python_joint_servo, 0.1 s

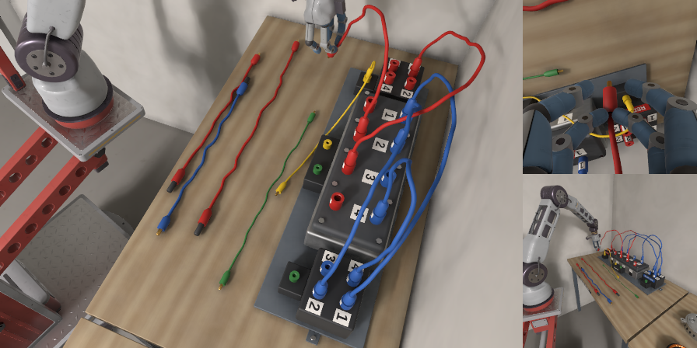R joints 43 28 95 -1 42 -48, 762 -439 165, 18 -18 -97, 98 11 17, 33, tips 18 -24 146, 18 24 147, -18 10 145, -18 -10 145. Torso joints 361. Base. Camera 30 -827 852, 41 34 -85, 64 -77 1
arm.servo_j([0.756, 0.491, 1.651, -0.012, 0.737, -0.842])
arm.gripper.move(0.033)
arm.move_thumb(0.018, -0.024, 0.146)
arm.move_index(0.018, 0.024, 0.147)
arm.move_middle(-0.018, 0.010, 0.145)
arm.move_ring(-0.018, -0.010, 0.145)
torso.move(0.361)
base.move(0.000, 0.000, 0.000)

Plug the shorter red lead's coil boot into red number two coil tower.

arm.servo_j([0.793, 0.521, 1.573, -0.044, 0.692, -0.991])
arm.move_middle(-0.018, -0.010, 0.136)
arm.move_ring(-0.018, 0.010, 0.136)
